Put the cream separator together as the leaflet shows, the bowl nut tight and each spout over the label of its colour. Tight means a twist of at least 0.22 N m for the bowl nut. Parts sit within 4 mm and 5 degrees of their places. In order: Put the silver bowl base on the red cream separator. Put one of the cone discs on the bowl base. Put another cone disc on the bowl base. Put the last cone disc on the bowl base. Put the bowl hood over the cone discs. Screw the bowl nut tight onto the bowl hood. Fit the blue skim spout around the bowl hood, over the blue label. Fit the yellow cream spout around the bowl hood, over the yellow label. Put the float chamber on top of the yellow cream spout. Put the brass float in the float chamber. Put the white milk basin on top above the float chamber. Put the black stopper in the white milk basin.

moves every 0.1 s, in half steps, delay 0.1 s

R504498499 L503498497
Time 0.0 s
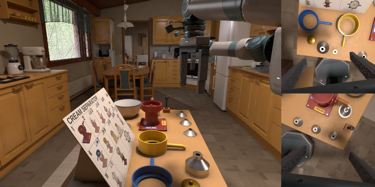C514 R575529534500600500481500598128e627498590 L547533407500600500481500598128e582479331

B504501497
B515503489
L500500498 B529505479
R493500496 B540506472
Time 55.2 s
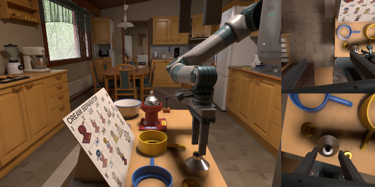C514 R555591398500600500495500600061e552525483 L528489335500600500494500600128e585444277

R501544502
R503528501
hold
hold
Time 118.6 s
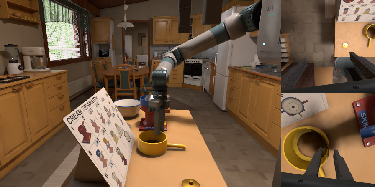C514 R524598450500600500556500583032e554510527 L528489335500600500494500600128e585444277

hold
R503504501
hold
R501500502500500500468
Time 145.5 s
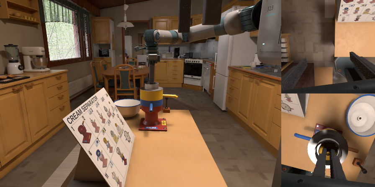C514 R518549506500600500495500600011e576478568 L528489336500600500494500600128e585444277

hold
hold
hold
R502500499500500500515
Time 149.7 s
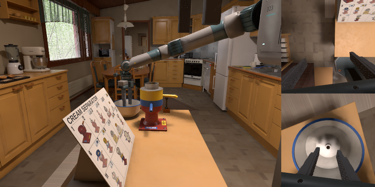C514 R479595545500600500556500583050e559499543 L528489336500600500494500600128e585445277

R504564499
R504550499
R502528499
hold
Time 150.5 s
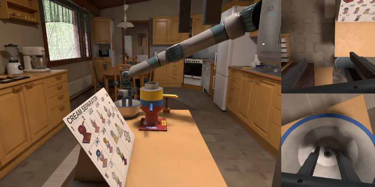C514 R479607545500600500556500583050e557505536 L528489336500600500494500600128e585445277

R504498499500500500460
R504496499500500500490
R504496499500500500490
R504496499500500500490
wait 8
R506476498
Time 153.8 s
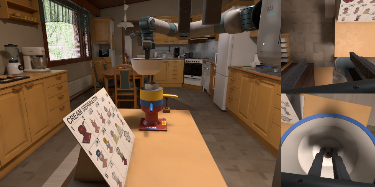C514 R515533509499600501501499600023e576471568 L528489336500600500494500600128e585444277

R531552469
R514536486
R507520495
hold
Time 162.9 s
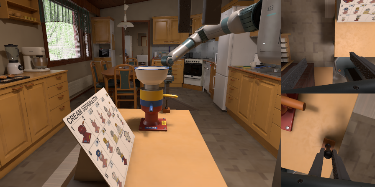C514 R548586562500600500495500600022e616473587 L528489336500600500494500600128e585444277

R504388499
R502366495
R502356493
R498352490
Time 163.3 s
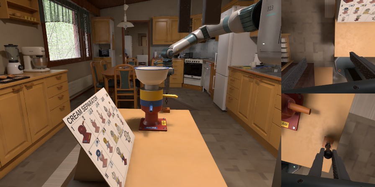C514 R548571562500600500495500600022e622468588 L528489336500600500494500600128e585444277

R494350485
R492350480
R490350474
R487352467
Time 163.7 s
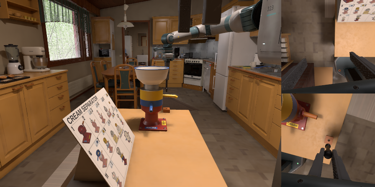C514 R547547560499600500495500600022e626464589 L528489336500600500494500600128e585444277

R484354459
R478358451
R473362442
R467366433e413488481 Le497500503
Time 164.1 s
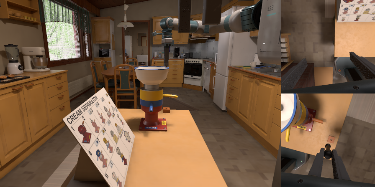C514 R544524554499600500495500600022e622463589 L528489336500600500494500600128e585444277

R463372424
R458378416
R453386404
R448400396
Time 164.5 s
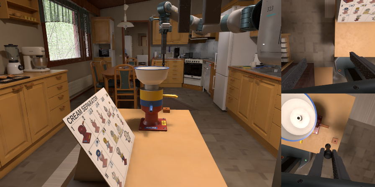C514 R537501542500600500495500600022e604460584 L528489336500600500494500600128e585444277

R445412388e378454443
R442426381e387434437
R439442378e401414434
R439474380e414420435
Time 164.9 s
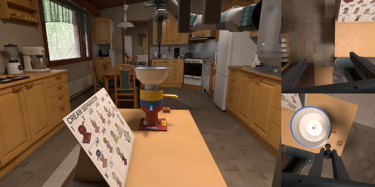C514 R528488524500600500495500600022e585451574 L527489336500600500494500600128e585444277

R445510388e424446440
R459558417e445490459
R476594449e466522479
R489604478
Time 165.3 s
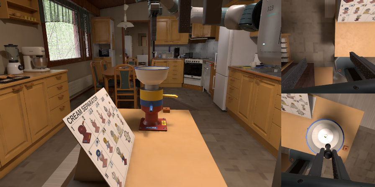C514 R519491507501600501495499600022e575445567 L528489335500600500494500600128e585444277

R499598492
R502588499
R504580499
R504572499
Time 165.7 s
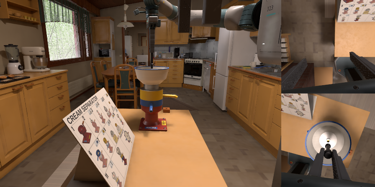C514 R518505506500600500495500600022e575450567 L528489336500600500494500600128e585444277

R502560499
R502540499
R503520501
hold
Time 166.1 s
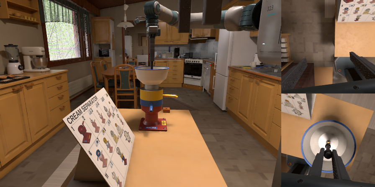C514 R518515505500600500495500600022e575455568 L528489336500600500494500600128e585444277

hold
hold
hold
R502500499
R500502500
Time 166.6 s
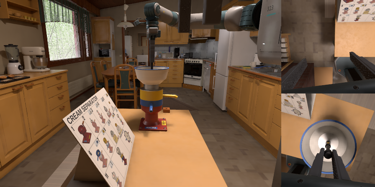C514 R518516506500600500495500600022e576455568 L528489336500600500494500600128e585444277

R500506500
R501510502
R503512501
R503512501
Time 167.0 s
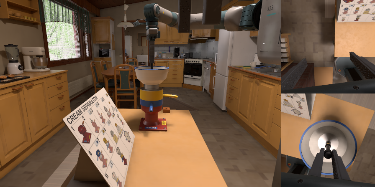C514 R518518506500600500495500600022e576456568 L528489336500600500494500600128e585444277

R502512499
R502512499
R502514499
R502514499
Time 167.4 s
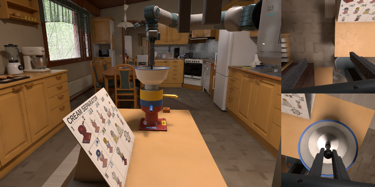C514 R518520506500600500495500600022e576457568 L528489336500600500494500600128e585444277

R502514499
R502512499
R503512501
R503512501e497498497
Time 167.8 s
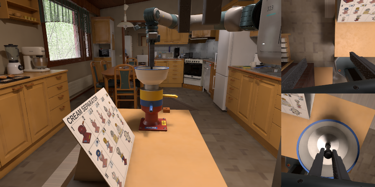C514 R518523506500600500495500600022e576458568 L528489336500600500494500600128e585444277

R503510501
R502506499
hold
hold
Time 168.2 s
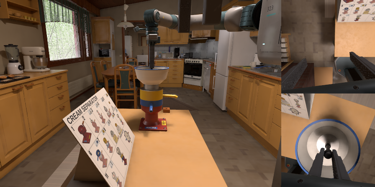C514 R518524506500600500495500600022e576458569 L528489336500600500494500600128e585444277

hold
R502500499500500500520
hold
hold
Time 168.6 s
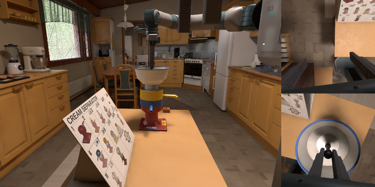C514 R518524506500600500495500600037e576457568 L528489336500600500494500600128e585444277

hold
R504488499
R504470499
R505440502
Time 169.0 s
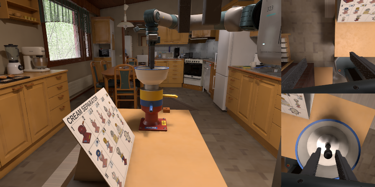C514 R518524506500600500495500600042e575458568 L528489336500600500494500600128e585444277

R507410508
R524402529
R547418559
R567444587
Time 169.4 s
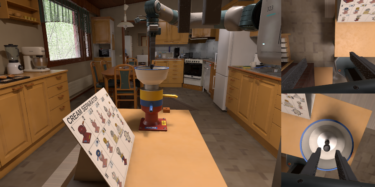C514 R520510509500600500495500600042e579453571 L527489335500600500494500600128e585444277

R581468608
R586482614
R588490618
R586492614500500500538
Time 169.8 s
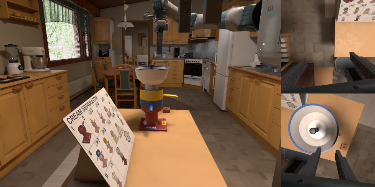C514 R531506525499600500495500600042e592454578 L528489336500600500494500600128e585444277

R586492612
R578492600
R564492580
R543494554
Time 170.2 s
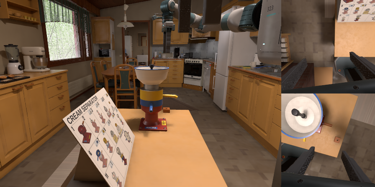C514 R544505542499600499495500600080e613458586 L528489336500600500494500600128e585444277

R524496529
hold
hold
hold
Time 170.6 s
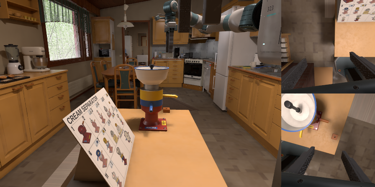C514 R548504548499600500495500600080e620459588 L527489336500600500494500600128e585444277

hold
hold
hold
hold
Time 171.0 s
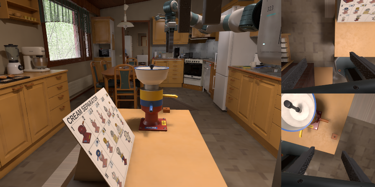C514 R548504548500600500495500600080e620459588 L528489336500600500494500600128e585444277

hold
hold
hold
hold
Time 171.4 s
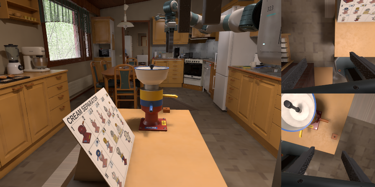C514 R548504548500600500495500600080e620459588 L528489336500600500494500600128e585444277

hold
hold
hold
hold
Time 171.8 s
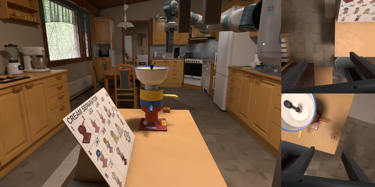C514 R548504548500600500495500600080e620459588 L528489336500600500494500600128e585444277

done
